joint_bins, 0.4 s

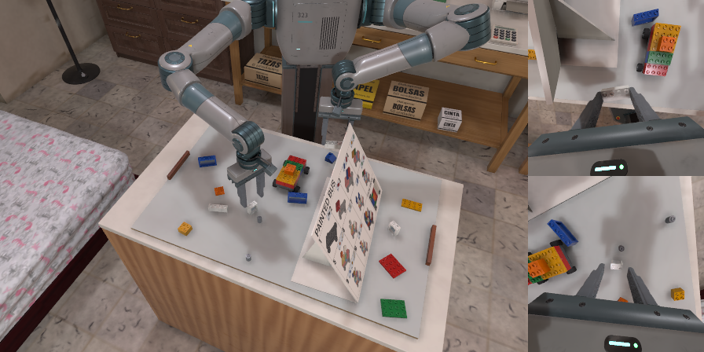R joints 89 35 -96 81 -90 83 8, 698 -236 941, 0 0 -100, 62 -78 0, 54. L joints 110 20 -113 115 -79 68 80, 506 41 998, 0 1 -100, -16 -99 0, 62. Torso joints 738. Base. Camera 1431 -173 1876, -66 -2 -75, -1 100 -2

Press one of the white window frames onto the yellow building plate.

128 128 128 128 128 128 128 108 114 88 135 91 129 131 101 104 128 128 128 128
